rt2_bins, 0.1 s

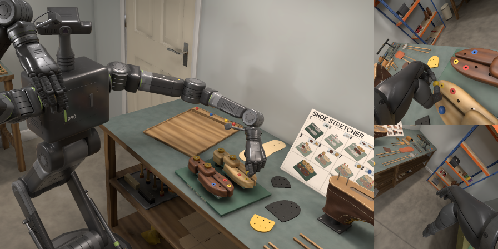R 422 -305 579, 0 0 -100, 100 0 0, 96, tips 15 -12 123, 21 106 124, 4 106 125, -13 107 122, -28 104 102. L 601 405 99, 0 0 -100, -73 69 0, 6, tips 18 -32 107, 18 -60 108, 6 -45 63, -10 -43 56, -22 -42 51. Base. Camera 1284 -775 1022, -58 67 -47, 73 68 6

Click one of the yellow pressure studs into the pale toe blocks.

0 128 128 128 128 128 128 0 128 128 128 128 128 128 128 128 128 128 128 128 128 128 128 127 127 127 128 128 128 255 128 128 128 128 128 128 128 129 129 128 129 129 128 128 128 128 128 128
